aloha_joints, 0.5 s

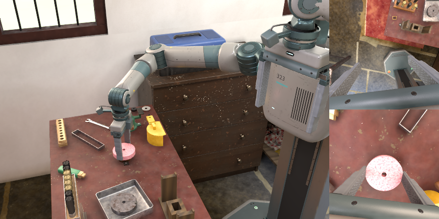R joints 66 68 -75 100 -100 84 -97, 552 -474 46, 0 0 -100, -78 -63 0, 91. L joints 149 33 -117 93 -42 98 -128, 501 202 546, 0 0 -100, 0 -100 0, 128. Torso joints 662. Base. Camera 1123 571 972, -51 -68 -52, -79 61 -1
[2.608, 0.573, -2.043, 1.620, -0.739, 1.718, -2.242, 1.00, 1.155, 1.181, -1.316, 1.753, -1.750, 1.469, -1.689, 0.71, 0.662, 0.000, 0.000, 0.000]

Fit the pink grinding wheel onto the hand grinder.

[2.610, 0.575, -2.043, 1.624, -0.739, 1.718, -2.241, 1.00, 1.225, 1.224, -1.274, 1.792, -1.693, 1.567, -1.699, 0.64, 0.662, 0.000, 0.000, 0.000]
